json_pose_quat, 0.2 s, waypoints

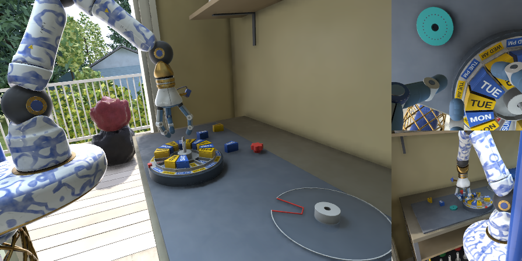R 425 -127 99, 2 -1 -100, -38 -92 1, 47, tips 0 -21 147, 45 26 147, -18 11 147. Base. Camera 44 -768 318, 57 77 -29, 78 -62 -10
{"arm": {"position": [0.425, -0.127, 0.099], "rotation": [0.005, 0.981, -0.195, 0.009], "gripper": 0.047, "thumb": [0.000, -0.021, 0.147], "index": [0.045, 0.026, 0.147], "middle": [-0.018, 0.011, 0.147]}, "base": [0.000, 0.000, 0.000]}

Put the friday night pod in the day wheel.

{"arm": {"position": [0.528, -0.085, 0.077], "rotation": [0.002, 1.000, 0.027, 0.006], "thumb": [0.000, -0.021, 0.146]}}
